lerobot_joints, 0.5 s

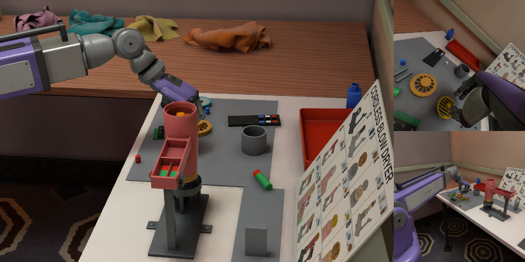R joints -39 94 62 -19 -61 33, 582 373 69, 1 0 -100, 99 17 1, 22, tips 15 29 122, 24 66 123, 7 66 123, -9 31 78, -18 32 70. Torso joints 498. Base. Camera 1076 -865 795, -31 82 -49, 94 33 -4
{"j1.pos": -38.5, "j2.pos": 93.6, "j3.pos": 62.1, "j4.pos": -19.4, "j5.pos": -61.1, "j6.pos": 33.1, "grip.pos": 23, "thumb_x.pos": 15.2, "thumb_y.pos": 29.3, "thumb_z.pos": 121.6, "index_x.pos": 23.7, "index_y.pos": 65.8, "index_z.pos": 123.0, "middle_x.pos": 6.6, "middle_y.pos": 66.0, "middle_z.pos": 122.6, "ring_x.pos": -8.6, "ring_y.pos": 31.2, "ring_z.pos": 78.3, "little_x.pos": -18.0, "little_y.pos": 32.1, "little_z.pos": 69.9, "t1.pos": 497.8, "forward.pos": 0.0, "left.pos": 0.0, "turn_left.pos": 0.0}

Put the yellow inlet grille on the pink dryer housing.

{"j1.pos": -38.6, "j2.pos": 89.8, "j3.pos": 60.5, "j4.pos": -20.2, "j5.pos": -57.5, "j6.pos": 34.7, "grip.pos": 23, "thumb_x.pos": 15.1, "thumb_y.pos": 28.8, "thumb_z.pos": 121.6, "index_x.pos": 23.7, "index_y.pos": 65.9, "index_z.pos": 123.0, "middle_x.pos": 6.6, "middle_y.pos": 66.1, "middle_z.pos": 122.6, "ring_x.pos": -8.7, "ring_y.pos": 31.0, "ring_z.pos": 77.6, "little_x.pos": -17.5, "little_y.pos": 31.9, "little_z.pos": 70.0, "t1.pos": 497.8, "forward.pos": 0.0, "left.pos": 0.1, "turn_left.pos": 0.0}
